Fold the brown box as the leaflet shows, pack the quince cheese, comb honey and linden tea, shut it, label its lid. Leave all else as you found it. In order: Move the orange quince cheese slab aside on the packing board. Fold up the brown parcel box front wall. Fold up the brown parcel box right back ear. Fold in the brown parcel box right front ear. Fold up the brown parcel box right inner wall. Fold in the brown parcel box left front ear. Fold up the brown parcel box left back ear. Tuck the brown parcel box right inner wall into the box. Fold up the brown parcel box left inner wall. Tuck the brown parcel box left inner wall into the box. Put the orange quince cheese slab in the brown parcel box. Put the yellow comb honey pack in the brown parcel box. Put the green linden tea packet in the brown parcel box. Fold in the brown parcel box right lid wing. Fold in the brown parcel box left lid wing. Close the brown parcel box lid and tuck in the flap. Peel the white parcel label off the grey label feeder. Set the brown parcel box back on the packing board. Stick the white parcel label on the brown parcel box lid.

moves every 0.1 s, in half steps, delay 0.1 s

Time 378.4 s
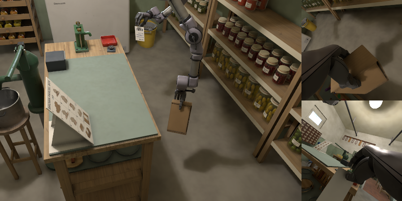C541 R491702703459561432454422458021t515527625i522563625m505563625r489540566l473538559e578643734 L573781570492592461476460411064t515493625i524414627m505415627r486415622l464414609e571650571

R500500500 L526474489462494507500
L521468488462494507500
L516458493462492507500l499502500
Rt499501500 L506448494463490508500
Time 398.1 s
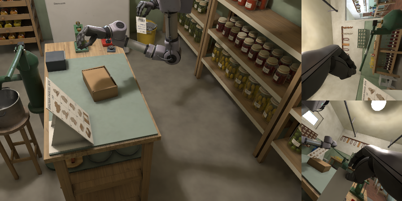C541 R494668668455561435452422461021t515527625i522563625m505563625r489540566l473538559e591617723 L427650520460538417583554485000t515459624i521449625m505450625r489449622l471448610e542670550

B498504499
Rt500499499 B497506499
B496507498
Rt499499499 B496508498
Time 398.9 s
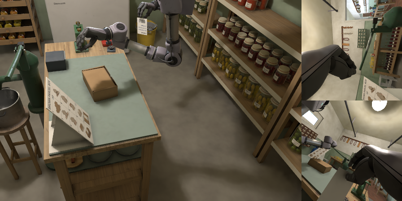C541 R496668663454561435452422461022t515526624i522563625m505563625r489540566l473538559e594617717 L428650516459538417583554485000t515459624i521449625m505450625r489449622l471448610e543670544

B495509498
B496509498
B496508498
B497507499
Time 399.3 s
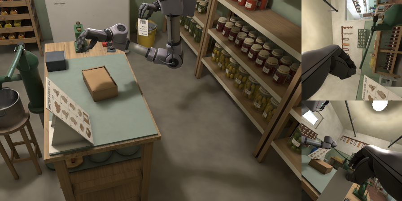C541 R498668659454561435451422461021t515527624i522563625m505563625r489540566l473538559e596617712 L429650512459538417582554484000t515459624i521449625m505450625r489449622l471448610e544670540

B497506499
B497505499
B498504499
hold
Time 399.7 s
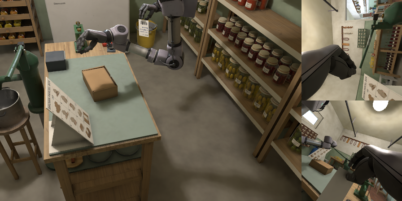C541 R499668657454561435451422461021t515527624i522563625m505563625r489540566l473538559e597617709 L430650510459538417582554484000t515459624i521449625m505450625r489449622l471448610e545670537

B500501500
Rt500501501 B499501500
B499502499
B498504499
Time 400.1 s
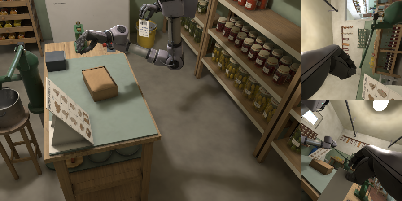C541 R499668656454561436451422461021t515528625i522563625m505563625r489540566l473538559e598617709 L430650509459538417582554484000t515459624i521449625m505450625r489449622l471448610e545670536

B497505499
B497506499
Rt500499499 B497507498
B496509498
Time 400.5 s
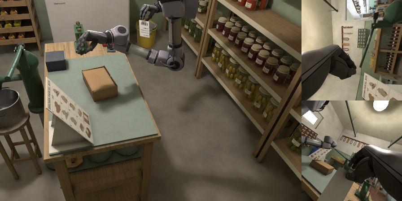C541 R500668654453561436451422462020t515528625i522563625m505563625r489540566l473538559e599617706 L430650508458538418582554484000t515459624i521449625m505450625r489449622l471448610e546670534

B495509498
Rt500499500 B495509498
B495509498
B496510498
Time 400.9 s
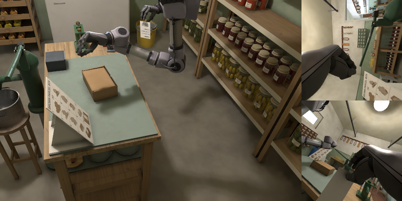C541 R502668650453561436451422462021t515527624i522563625m505563625r489540566l473538559e601617702 L431650504458538418582554483000t515459624i521449625m505450625r489449622l471448610e547670530

B496509498
B496509498
B496508498
B497507498
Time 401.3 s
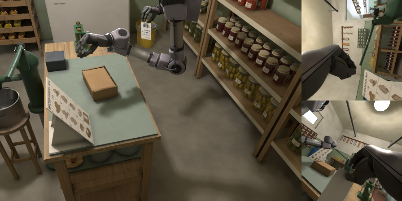C541 R503668646453561436451422462021t515527624i522563625m505563625r489540566l473538559e602617698 L432650501457538418582554483000t515459624i521449625m505450625r489449622l471448610e548670526

Rt501500500 B497505499
B498504499
B498503500
Rt500501500
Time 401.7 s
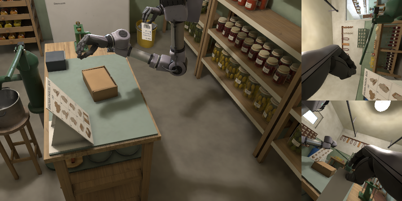C541 R505668644452561436450422462021t515527624i522563625m505563625r489540566l473538559e604617695 L432650499457538418582554482000t515459624i521449625m505450625r489449622l471448610e548670524

hold
B500501499
B499503499
Rt499500500 B498505499
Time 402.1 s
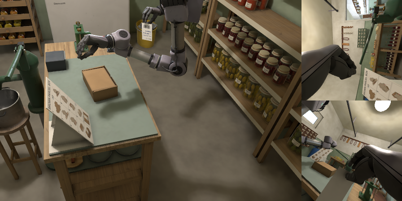C541 R505668644452561436450422462021t516528624i522563625m505563625r489540566l473538559e604617694 L432650498457538418582554482000t515459624i521449625m505450625r489449622l471448610e548670523

B497506499
B496507498
B496508498
B496509498
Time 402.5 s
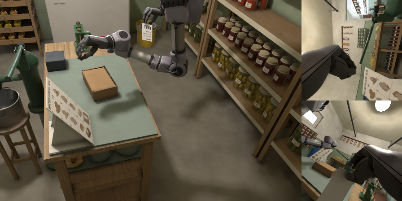C541 R506668641452561437450422462020t515528624i522563625m505563625r489540566l473538559e605617692 L433650496457538418582554482000t515459624i521449625m505450625r489449622l471448610e549670521

B496509498
B495509498
B495509498
Rt500499500 B495509498
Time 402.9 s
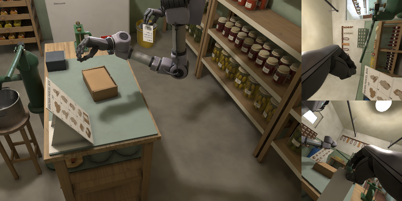C541 R507668637452561437450422463020t515528624i522563625m505563625r489540566l473538559e607617687 L433650493456538419582554481000t515459624i521449625m505450625r489449622l471448610e550670517

B496509498
B496509498
B496508499
B497506499
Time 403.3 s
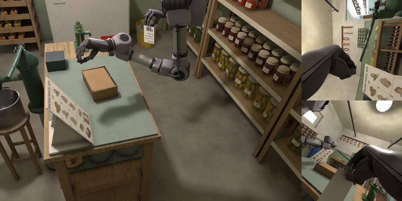C541 R509668634451561437450422463021t515527624i522563625m505563625r489540566l473538559e609617683 L434650489456538419582554481000t515459624i521449625m505450625r489449622l471448610e550670512

B498505499
B498503499
Rt501501500 B499502499
hold
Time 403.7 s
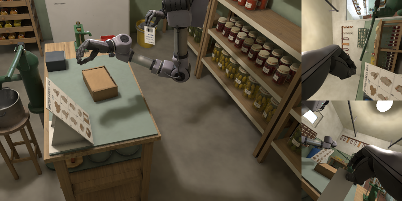C541 R509668631451561437450422463021t515527624i522563625m505563625r489540566l473538559e610617680 L434650487455538419582554481000t515459624i521449625m505450625r489449622l471448610e551670510

B500501500
B499502500
B498504499
B497505499
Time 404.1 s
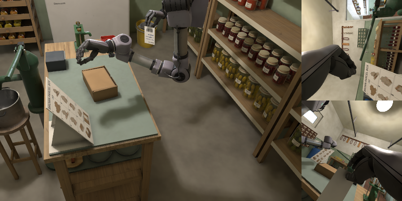C541 R510668631451561437450422463021t515528624i522563625m505563625r489540566l473538559e610617680 L434650487455538419582554481000t515459624i521449625m505450625r489449622l471448610e551670510

B497506499
B496508499
B496509498
Rt499500500 B495509498
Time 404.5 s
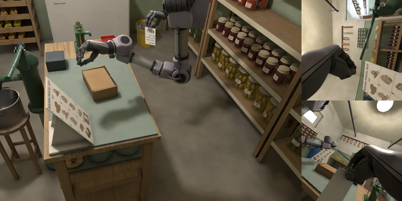C541 R511668628451561438450422463021t515528624i522563625m505563625r489540566l473538559e611617677 L435650485455538419582554480000t515459624i521449625m505450625r489449622l471448610e551670507

B495509498
B495509498
Rt500500501 B496509498
B496509498
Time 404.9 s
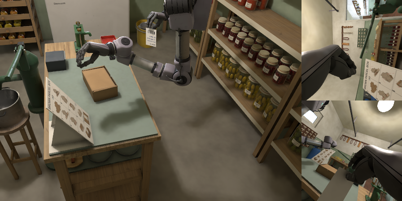C541 R512668624451561438449422464021t515528624i522563625m505563625r489540566l473538559e613617672 L436650481455538420582554480000t515459624i521449625m505450625r489449622l471448610e552670503

B496509498
B496508498
Rt500499499 B497507498
B497506499
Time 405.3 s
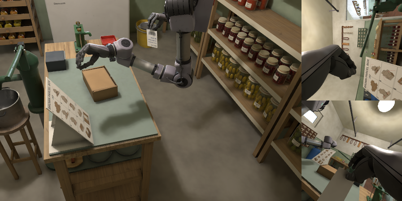C541 R514668620450561438449422464021t515528625i522563625m505563625r489540566l473538559e614617668 L436650478454538420581554479000t515459624i521449625m505450625r489449622l471448610e553670499

B498504499
B498503499
hold
hold
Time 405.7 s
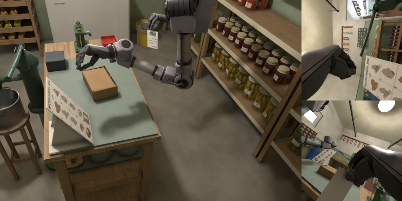C541 R514668619450561438449422464022t515527624i522563625m505563625r489540566l473538559e615617666 L436650476454538420581554479000t515459624i521449625m505450625r489449622l471448610e553670497

Rt501500500 B500501500
B499503500
Rt501501500 B498505499
B497506499
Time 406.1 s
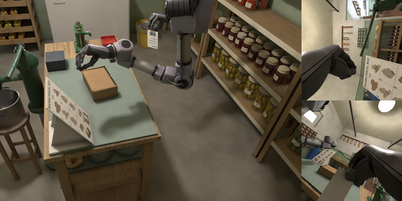C541 R514668618450561438449422464022t515527624i522563625m505563625r489540566l473538559e616617665 L436650476454538420581554479000t515459624i521449625m505450625r489449622l471448610e553670496

Rt500501500 B496507498
B496508498
B496509498
B495509498
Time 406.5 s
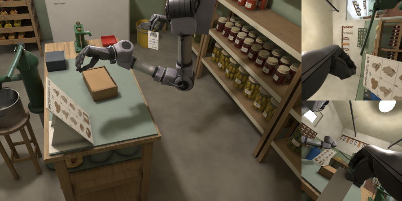C541 R516668615450561439449422465021t516528624i522563625m505563625r489540566l473538559e617617661 L437650473453538420581554479000t515459624i521449625m505450625r489449622l471448610e554670493

Rt499500500 B495509498
B495509498
B496509498
B496509498
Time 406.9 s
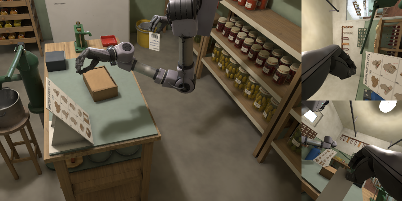C541 R517668611449561439449422465021t515528624i522563625m505563625r489540566l473538559e619617657 L438650470453538420581554478000t515459624i521449625m505450625r489449622l471448610e555670489

B496508498
B496507499
B497506499
B498505499
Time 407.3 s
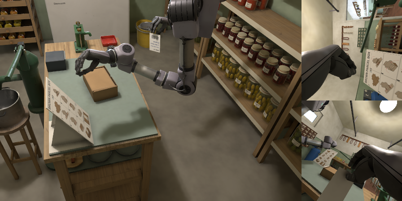C541 R518668607449561439448422465021t515528624i522563625m505563625r489540566l473538559e620617653 L438650466453538421581554478000t515459624i521449625m505450625r489449622l471448610e555670485

B499504499
hold
Rt500500501
B499500500
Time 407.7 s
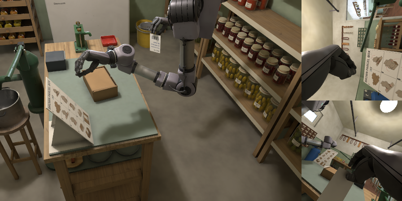C541 R519668606449561439448422465021t515528624i522563625m505563625r489540566l473538559e621617651 L438650465452538421581554477000t515459624i521449625m505450625r489449622l471448610e555670483

B499501500
B498503499
B498504499
B498505499
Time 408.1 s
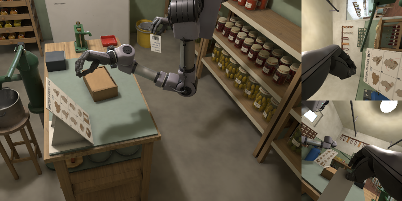C541 R519668605449561439448422465021t515528625i522563625m505563625r489540566l473538559e621617650 L438650465452538421581554477000t515459624i521449625m505450625r489449622l471448610e556670483

Rt501500499 B498505499
Rt501499499 B497506499
B496507499
Rt500499500 B496508498
